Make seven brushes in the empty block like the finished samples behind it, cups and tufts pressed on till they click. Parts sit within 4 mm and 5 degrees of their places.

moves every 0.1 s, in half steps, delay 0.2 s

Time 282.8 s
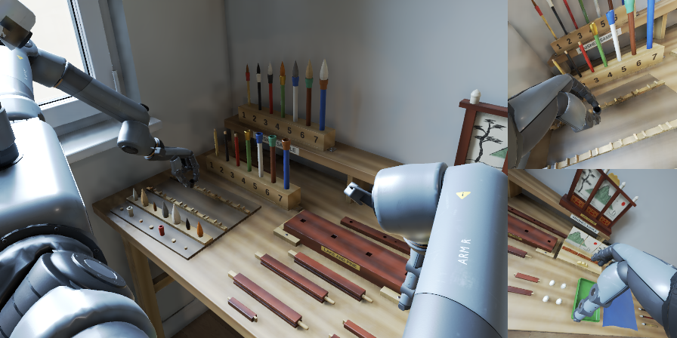C530 R560612363500600500587500550096t517487622i529606623m506607625r482607621e505565268 L443660521522597494442508419003t516467623i525439625m506456568r487459560e369548476

L496500499478496476500
L498498499474496471500e511504505
L498500499474496474500
L497504501478496479500e474530502
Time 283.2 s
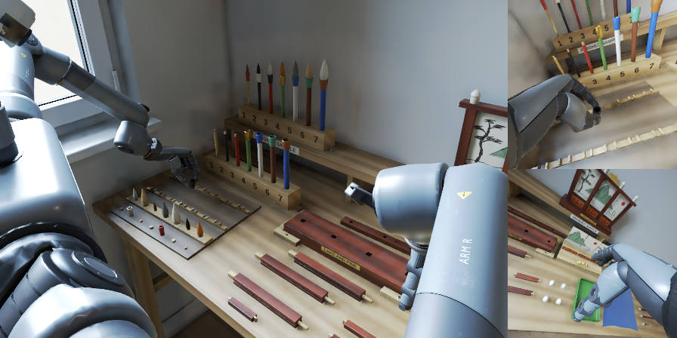C530 R560612363500600501587500550096t517487622i529606623m506607625r482607621e505564268 L444659520537591482445505417003t516467623i525439625m506456568r487459560e372547477

L494506501482496483500e446548495
L494508501484496485500e448550495
L500524500489498488500e464558500
L502542501494498494500e479556503
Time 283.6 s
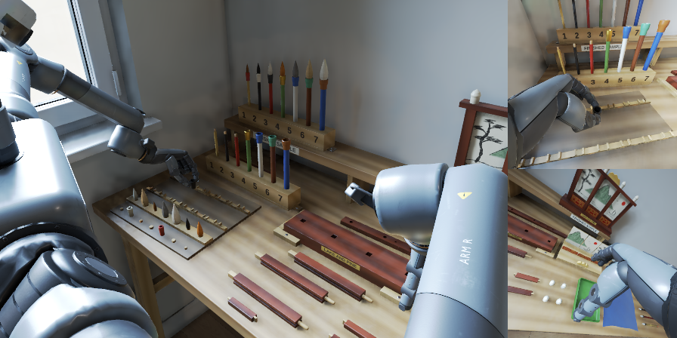C530 R560612363500600501587500550096t517487622i529606623m506607625r482607621e505564268 L443660520550581471448501415003t516467623i525439625m506456568r487459560e365555476

L503536499e492540504
L503514499500500500500e499512502
L498500499r500500501
hold
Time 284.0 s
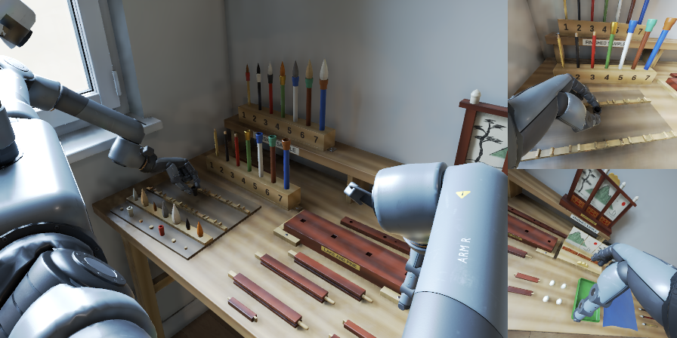C530 R560612364500600500587500550096t517487622i529606623m506607625r482607621e505564268 L444666520553579469449500414003t516467623i525439625m506456568r487459560e362564477

hold
hold
hold
L496502499498500499500
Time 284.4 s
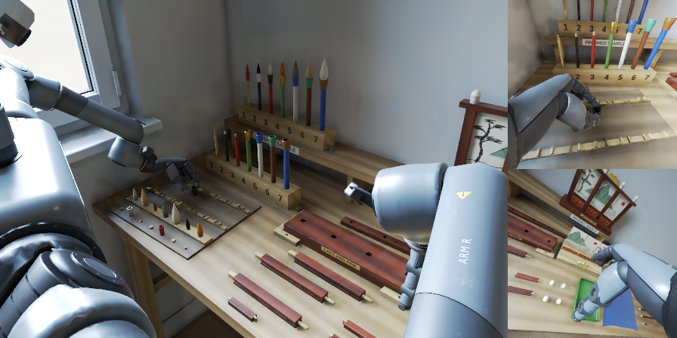C530 R560612363500600501587500550096t517487622i529606623m506607625r482607621e505564268 L444666520553579469448500414003t516467623i525439625m506456568r487459561e362564477

L491504499497500498500
L493508500
L497512501e502512504
L502512501e507506504
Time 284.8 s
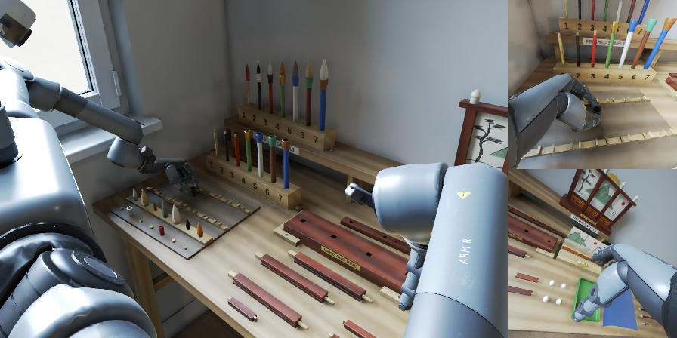C530 R560612363500600501587500550096t517487622i529606623m506607625r482607621e505564268 L443667520553578467448500414003t516467623i525439625m506456568r487459561e361565477

L502508501
hold
hold
hold
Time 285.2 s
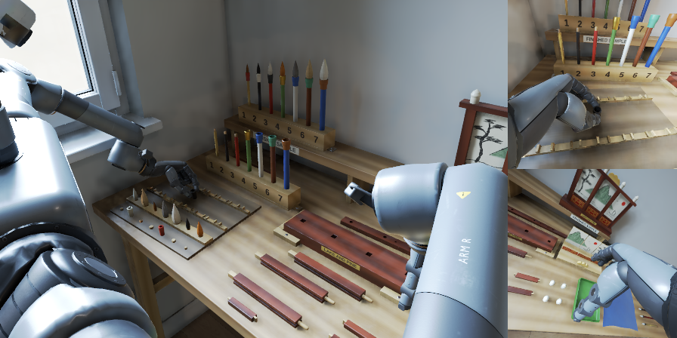C530 R560612363500600500587500550096t517487622i529606623m506607625r482607621e505565268 L443669520553578467448499414003t516467623i525439625m506456568r487459561e362566477

L500502500
hold
hold
hold
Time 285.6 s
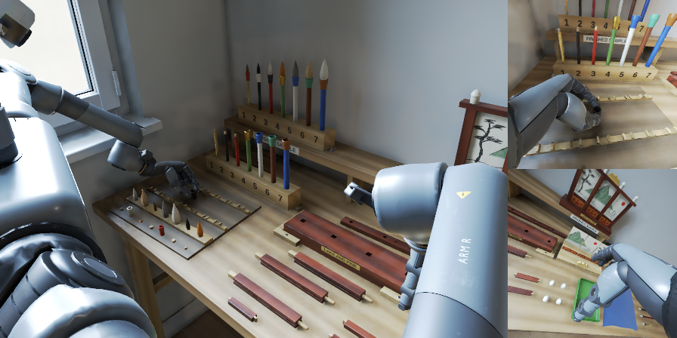C530 R560612363500600500587500550096t517487622i529606623m506607625r482607621e505564268 L443669520553578467448499414003t516467623i525439625m506456568r487459561e362566477

hold
L500502500e503500502
Le505500503
hold
hold
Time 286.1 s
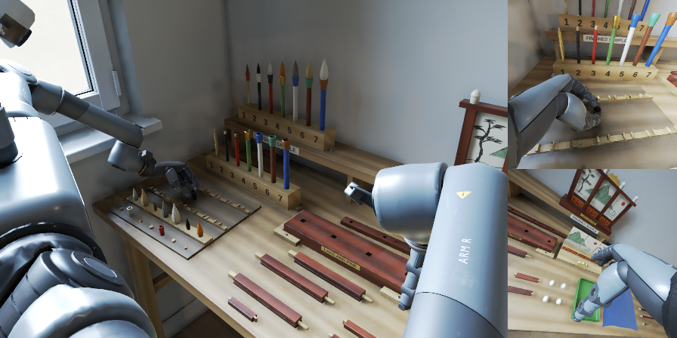C530 R560612363500600501587500550096t517487622i529606623m506607625r482607621e505564268 L443669520553578467448499414003t516467623i525439625m506456568r487459561e363566478

hold
hold
hold
L500502500
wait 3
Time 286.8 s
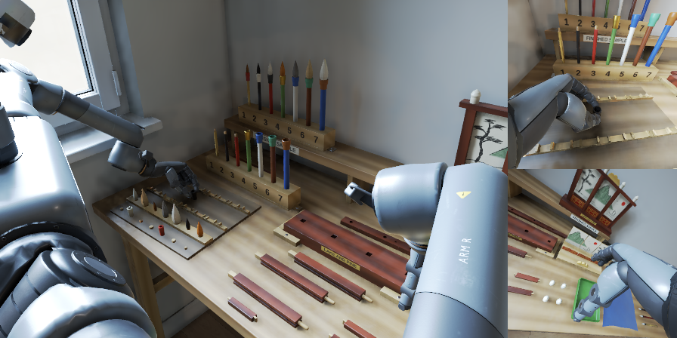C530 R560612363500600500587500550096t517487622i529606623m506607625r482607621e505564268 L443669520553578467448499414003t516467623i525439625m506456568r487459561e363566478

hold
Le505500503
L500502500
L499500502
hold
